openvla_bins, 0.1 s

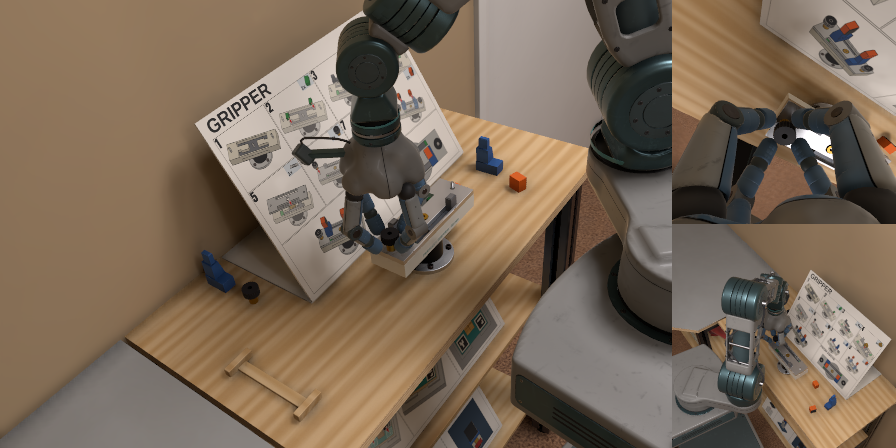R 72 12 937, 14 76 64, 79 -48 39, 31, tips 0 -25 158, 25 0 158, 0 25 158, -25 0 157. Base. Camera 722, -14 -76 -64

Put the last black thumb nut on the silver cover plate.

126 124 124 128 125 126 50 128 128 128 128 128 128 128 128 128 128 128 128 128 128 128
